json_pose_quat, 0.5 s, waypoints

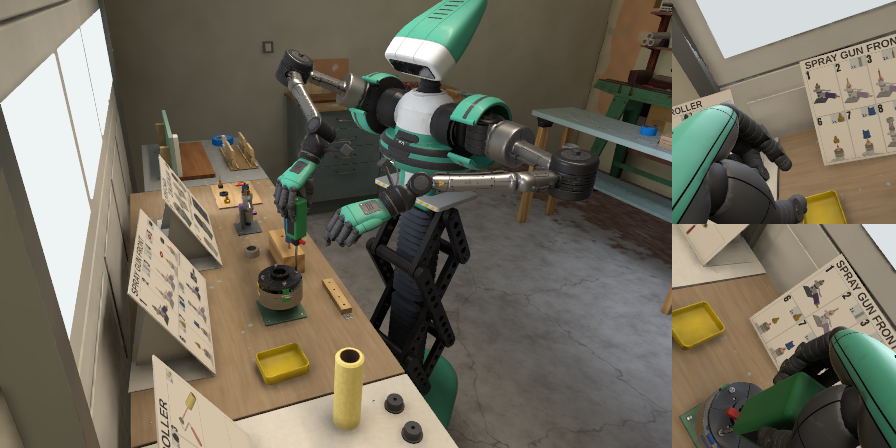R 472 23 303, 0 1 -100, 97 23 1, 36, tips 15 21 124, 21 71 126, 4 71 125, -12 71 122, -28 67 109. L 504 225 321, 26 -38 -89, -95 5 -31, 13, tips 15 -27 124, 15 -67 126, 7 -43 74, -10 -41 66, -22 -39 60. Base. Camera 1074 958 832, -55 -71 -45, -80 60 3
{"right": {"position": [0.472, 0.023, 0.303], "rotation": [0.001, -0.621, -0.784, -0.005], "gripper": 0.036, "thumb": [0.015, 0.021, 0.124], "index": [0.021, 0.071, 0.126], "middle": [0.004, 0.071, 0.125], "ring": [-0.012, 0.071, 0.122], "little": [-0.028, 0.067, 0.109]}, "left": {"position": [0.504, 0.225, 0.321], "rotation": [0.030, 0.646, -0.725, 0.237], "gripper": 0.013, "thumb": [0.015, -0.027, 0.124], "index": [0.015, -0.067, 0.126], "middle": [0.007, -0.043, 0.074], "ring": [-0.010, -0.041, 0.066], "little": [-0.022, -0.039, 0.060]}, "base": [0.000, 0.000, 0.000]}

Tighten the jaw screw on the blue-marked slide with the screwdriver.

{"right": {"position": [0.472, 0.022, 0.297], "rotation": [0.001, -0.619, -0.786, -0.002], "gripper": 0.021, "thumb": [0.017, 0.058, 0.111], "index": [0.020, 0.050, 0.119], "middle": [0.005, 0.060, 0.122], "ring": [-0.012, 0.066, 0.121], "little": [-0.028, 0.068, 0.109]}, "left": {"position": [0.505, 0.225, 0.320], "rotation": [0.029, 0.645, -0.726, 0.236], "thumb": [0.015, -0.028, 0.124], "index": [0.015, -0.067, 0.125], "middle": [0.007, -0.043, 0.073], "ring": [-0.010, -0.041, 0.065], "little": [-0.021, -0.039, 0.059]}}
